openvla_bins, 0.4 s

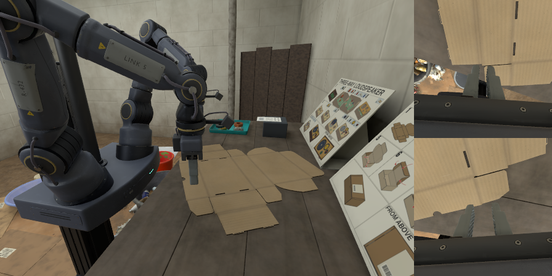R -33 98 522, 3 93 36, 5 36 -93, 27. L -35 -16 801, 4 93 36, 6 36 -93, 11. Base. Camera 1219, -3 -93 -36

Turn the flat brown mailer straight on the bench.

141 166 132 128 114 122 3 103 179 113 129 115 123 0 128 128 128
